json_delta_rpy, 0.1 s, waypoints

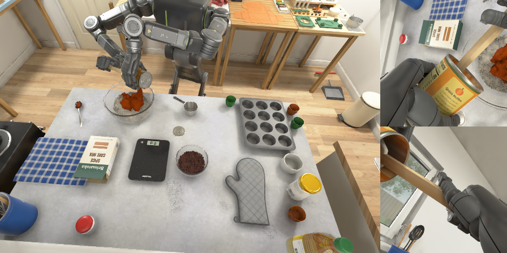R 549 -181 266, 98 7 -20, 20 2 98, 0, tips 65 98 75, 23 44 58, 5 45 53, -13 42 47, -28 38 46. L 525 2 288, -22 27 -94, -89 33 31, 58, tips 17 -10 124, 20 -85 125, 4 -82 126, -12 -83 122, -28 -86 110. Base. Camera 1067 416 865, -55 -17 -82, -35 94 4

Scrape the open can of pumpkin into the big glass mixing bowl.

{"right": {"position": {"x": -1.3, "y": 8.6, "z": -24.8}, "rotation": {"roll": 6.9, "pitch": 23.9, "yaw": 8.1}, "thumb": {"thumb_x": -0.8, "thumb_y": -2.7, "thumb_z": 4.0}, "index": {"index_x": 0.5, "index_y": 1.0, "index_z": -2.0}, "middle": {"middle_x": 0.1, "middle_y": 2.0, "middle_z": -0.2}, "ring": {"ring_x": 0.1, "ring_y": 1.4, "ring_z": -0.1}, "little": {"little_x": 0.0, "little_y": 0.4, "little_z": -0.6}}, "left": {"position": {"x": 7.6, "y": -2.6, "z": 3.1}, "rotation": {"roll": -1.7, "pitch": -17.1, "yaw": -6.5}, "grip": 0.46, "thumb": {"thumb_x": 1.7, "thumb_y": -40.2, "thumb_z": -9.0}, "index": {"index_x": -0.2, "index_y": 23.6, "index_z": -2.1}, "middle": {"middle_x": 0.1, "middle_y": 12.0, "middle_z": -2.5}, "ring": {"ring_x": -0.3, "ring_y": 4.1, "ring_z": -0.1}, "little": {"little_x": 1.2, "little_y": 0.7, "little_z": -0.1}}, "base": {"forward": 0.0, "left": -0.1, "turn_left": 0.0}}
